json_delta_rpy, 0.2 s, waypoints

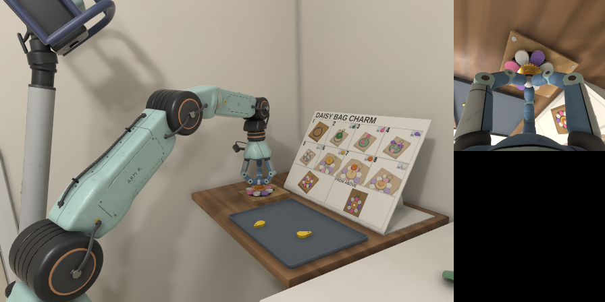R 573 245 49, 0 -1 -100, 99 -15 0, 11, tips 0 -14 132, 11 6 132, -13 7 132. Base. Camera 27 -596 390, 45 87 -22, 88 -47 -7

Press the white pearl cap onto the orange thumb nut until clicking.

{"arm": {"position": {"x": 0.0, "y": 0.0, "z": -10.1}, "rotation": {"roll": -0.1, "pitch": 0.2, "yaw": 0.0}, "grip": 0.00, "thumb": {"thumb_x": 0.0, "thumb_y": 15.1, "thumb_z": -10.7}, "index": {"index_x": -18.9, "index_y": -11.2, "index_z": -17.0}, "middle": {"middle_x": 20.3, "middle_y": -12.7, "middle_z": -18.5}}, "base": {"forward": -0.1, "left": 0.1, "turn_left": 0.0}}
